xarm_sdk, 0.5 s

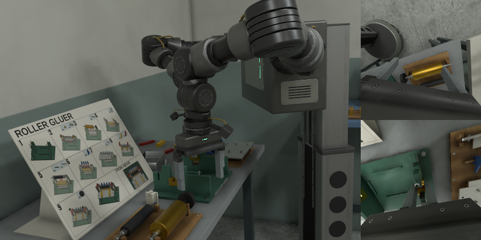R 338 -77 84, 0 0 -100, -47 -88 0, 21. L 390 400 162, 0 0 -100, 88 48 0, 110. Base. Camera 526 1366 527, -9 -97 -21, -99 11 -7
right.set_servo_cartesian([337.6, -77.1, 83.5, 179.7, 0.1, -28.1])
right.set_gripper_position(161)
left.set_servo_cartesian([390.2, 400.5, 162.0, 179.9, 0.1, 118.5])
left.set_gripper_position(850)
base.move(0.0, 0.0, 0.0)

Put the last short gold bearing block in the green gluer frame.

right.set_servo_cartesian([337.3, -77.1, 70.3, 179.7, 0.1, -28.2])
right.set_gripper_position(70)
left.set_servo_cartesian([390.2, 400.4, 162.0, 179.9, 0.1, 118.5])
base.move(0.1, 0.0, 0.0)
